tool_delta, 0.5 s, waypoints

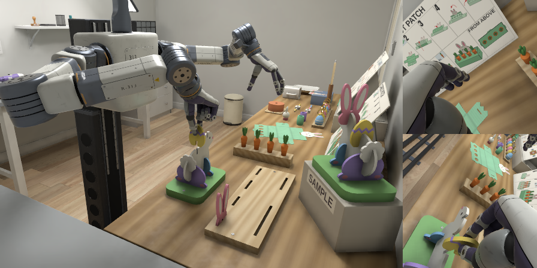R -4 287 789, 2 100 4, 53 -5 84, 0, tips 15 38 124, 17 54 125, 6 45 63, -10 42 56, -22 42 51. L 247 242 1130, 0 100 0, -88 0 47, 96, tips 15 12 123, 21 -106 124, 4 -106 125, -13 -107 122, -28 -104 102. Camera 471, 1 36 93, 100 -3 0

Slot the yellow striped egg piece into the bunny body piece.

R503500512503496500500t501510496i502489496m500500500r500499500l500500500 L500500500
